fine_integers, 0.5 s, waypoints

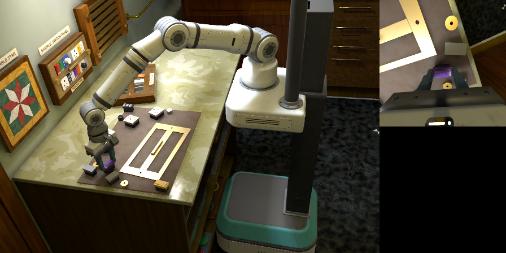R 551 491 47, 0 0 -100, 34 94 0, 46. Base. Camera -88 1347 940, 27 -75 -60, -96 -26 -9
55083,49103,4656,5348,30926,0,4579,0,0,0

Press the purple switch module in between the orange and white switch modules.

56546,40978,10595,544,31369,-21,3623,9,4,-1
